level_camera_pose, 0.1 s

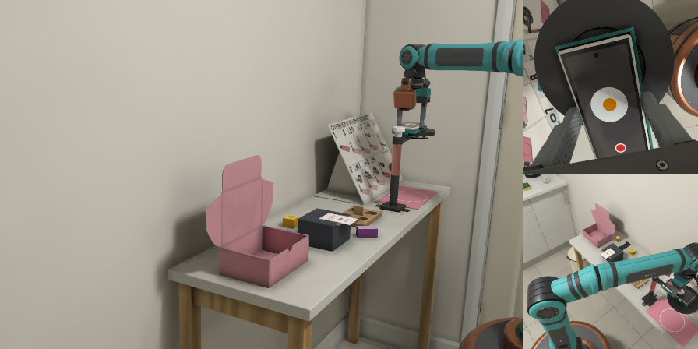R 520 283 1946, 0 100 0, 86 0 -52, 66. Camera 558, 0 24 97, 100 -2 0
R630571736500600500586500448066

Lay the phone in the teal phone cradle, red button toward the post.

R630572737500600500586500448056
